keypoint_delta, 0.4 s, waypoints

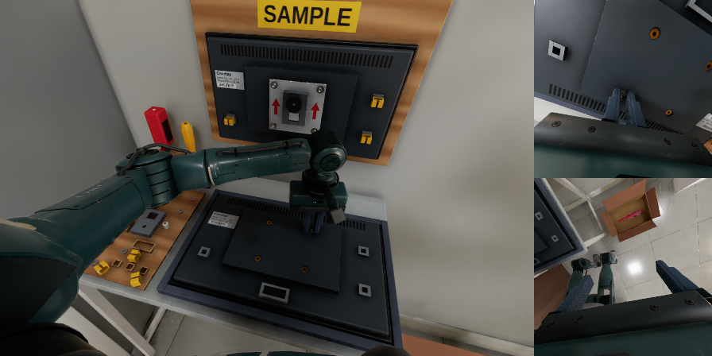R 409 214 35, 0 100 0, 91 0 -41, 110. L 102 466 364, 0 100 -1, -100 0 4, 12. Base. Head 24 41. Camera 531, 0 66 75, 100 0 0

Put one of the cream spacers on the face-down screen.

R500500500 L500501502485500501515500499
